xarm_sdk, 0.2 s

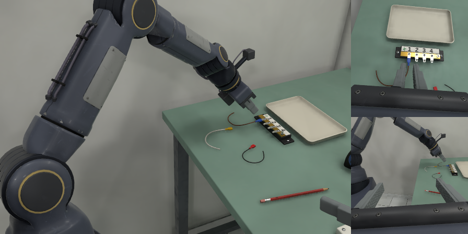R 455 -115 243, -7 97 -24, 100 6 -5, 110. L 680 332 76, 62 -10 -78, -17 -99 0, 14. Camera 21 -313 641, 44 71 -55, 84 -54 -1
right.set_servo_cartesian([455.1, -115.0, 243.2, -168.3, -75.8, 82.2])
right.set_gripper_position(850)
left.set_servo_cartesian([680.5, 332.4, 76.2, -179.7, -38.6, -10.0])
left.set_gripper_position(108)

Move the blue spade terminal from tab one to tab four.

right.set_servo_cartesian([455.0, -115.1, 243.2, -168.5, -75.8, 82.4])
left.set_servo_cartesian([692.6, 330.5, 61.4, -179.7, -38.6, -10.0])
